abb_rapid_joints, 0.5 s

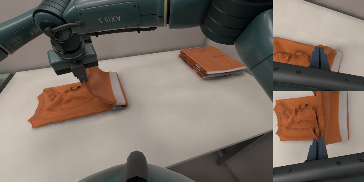R joints 117 -12 -101 75 -79 71 60, 445 184 992, 34 16 -93, 45 -89 1, 3. L joints 93 34 -77 71 -115 89 54, 649 257 990, 42 15 -89, 34 -94 0, 2. Torso joints 309. Base. Head 0 43. Camera 112 1 1242, 73 0 -68, 0 -100 0
T_ROB_R: MoveAbsJ [117.0,-12.3,-100.9,74.6,-79.3,70.8,60.1], vmax, fine, tool0;
T_ROB_R: g_MoveTo 3.0;
T_ROB_L: MoveAbsJ [92.7,33.7,-77.0,71.2,-114.9,89.5,54.2], vmax, fine, tool0;
T_ROB_L: g_MoveTo 2.0;
Set_torso [308.8];
Set_base [0.0,0.0,0.0];
Set_head [0.1,43.0];

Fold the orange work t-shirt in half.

T_ROB_R: MoveAbsJ [117.0,-12.3,-100.9,74.7,-79.3,70.7,60.1], vmax, fine, tool0;
T_ROB_R: g_MoveTo 0.0;
T_ROB_L: MoveAbsJ [92.7,33.6,-77.0,71.2,-114.9,89.5,54.3], vmax, fine, tool0;
T_ROB_L: g_MoveTo 0.0;
Set_base [-11.0,34.9,0.1];
Set_head [0.1,42.9];
